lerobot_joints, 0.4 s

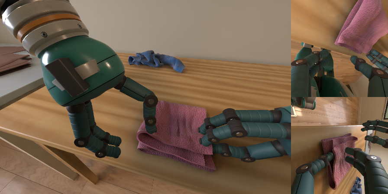R joints 62 74 -84 126 113 -17 -61, 315 -77 44, 1 81 -58, -1 58 81, 26, tips 0 -22 145, 12 21 147, -12 21 147. L joints 105 63 -114 138 -105 29 34, 275 67 73, -8 -46 -88, 48 -79 37, 50, tips 0 34 146, 12 -33 147, -12 -33 147. Torso joints 470. Base. Head 14 39. Camera 190 21 231, 75 19 -63, 25 -97 0
{"right_j1.pos": 61.7, "right_j2.pos": 74.0, "right_j3.pos": -84.4, "right_j4.pos": 125.7, "right_j5.pos": 112.6, "right_j6.pos": -17.1, "right_j7.pos": -60.7, "right_grip.pos": 21, "right_thumb_x.pos": 0.0, "right_thumb_y.pos": -22.4, "right_thumb_z.pos": 145.3, "right_index_x.pos": 11.5, "right_index_y.pos": 20.8, "right_index_z.pos": 146.7, "right_middle_x.pos": -11.5, "right_middle_y.pos": 20.9, "right_middle_z.pos": 146.5, "left_j1.pos": 105.1, "left_j2.pos": 63.1, "left_j3.pos": -113.7, "left_j4.pos": 137.8, "left_j5.pos": -104.5, "left_j6.pos": 29.5, "left_j7.pos": 34.1, "left_grip.pos": 40, "left_thumb_x.pos": 0.0, "left_thumb_y.pos": 34.2, "left_thumb_z.pos": 145.6, "left_index_x.pos": 11.5, "left_index_y.pos": -32.9, "left_index_z.pos": 146.6, "left_middle_x.pos": -11.5, "left_middle_y.pos": -32.8, "left_middle_z.pos": 146.6, "t1.pos": 469.5, "forward.pos": 0.0, "left.pos": 0.0, "turn_left.pos": 0.0, "pan.pos": 14.3, "tilt.pos": 39.0}

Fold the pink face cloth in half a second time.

{"right_j1.pos": 64.1, "right_j2.pos": 73.0, "right_j3.pos": -86.7, "right_j4.pos": 126.1, "right_j5.pos": 109.9, "right_j6.pos": -15.6, "right_j7.pos": -57.1, "right_grip.pos": 21, "right_thumb_x.pos": 0.0, "right_thumb_y.pos": -22.3, "right_thumb_z.pos": 145.3, "right_index_x.pos": 11.5, "right_index_y.pos": 21.0, "right_index_z.pos": 146.7, "right_middle_x.pos": -11.5, "right_middle_y.pos": 21.1, "right_middle_z.pos": 146.5, "left_j1.pos": 105.0, "left_j2.pos": 60.1, "left_j3.pos": -113.8, "left_j4.pos": 138.2, "left_j5.pos": -114.2, "left_j6.pos": 30.5, "left_j7.pos": 28.5, "left_grip.pos": 40, "left_thumb_x.pos": 0.0, "left_thumb_y.pos": 34.3, "left_thumb_z.pos": 145.6, "left_index_x.pos": 11.5, "left_index_y.pos": -32.5, "left_index_z.pos": 146.5, "left_middle_x.pos": -11.5, "left_middle_y.pos": -32.5, "left_middle_z.pos": 146.5, "t1.pos": 469.2, "forward.pos": 0.0, "left.pos": 0.0, "turn_left.pos": 0.0, "pan.pos": 14.2, "tilt.pos": 39.0}
